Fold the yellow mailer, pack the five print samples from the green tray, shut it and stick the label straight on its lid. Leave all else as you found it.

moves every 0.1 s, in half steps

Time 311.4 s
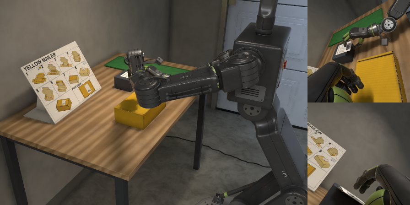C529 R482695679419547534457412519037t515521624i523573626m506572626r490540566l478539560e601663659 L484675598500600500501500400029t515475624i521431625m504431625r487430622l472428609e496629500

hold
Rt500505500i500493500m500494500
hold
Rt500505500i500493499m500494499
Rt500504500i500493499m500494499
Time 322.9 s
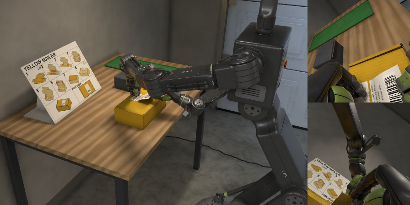C529 R499686608411532533469405508000t515540624i523551625m507550624r489543556l478542551e606680639 L479693618498600490483490402000t514460624i521451625m504451624r487449622l472447609e503635532

L500510494
Lt501497499
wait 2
Rt501507498i499496499m499497499
Rt499500500i500499500m500499500
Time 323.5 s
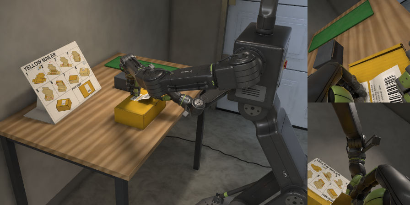C529 R499686608411532533469405508000t515540624i523552625m507551624r489543556l478542551e606680639 L479693618498600490483490402000t514460624i521451624m504451624r487449622l472447609e503635532

Rt500498500i500502500m500502500 L500512494
Rt500496500i500505500m501504500
Rt500490500i500511500m500513500r500499502l500499501 Lt501497499i500499501
Rt500489500m500511500r501497503l500500503
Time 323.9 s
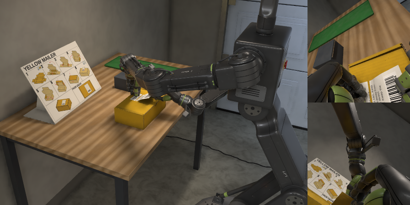C529 R499686607411532533469405508006t515536624i523557625m507556625r490543556l478542551e606680639 L479693619498600490483490402000t514460624i521451624m504451624r487449622l472447609e503635532

Rt500489500r500498506l500499503 Lt501497499
Rt500492500r500499504l501498506
Rm500501501
Rt500498500r500500502l500500503
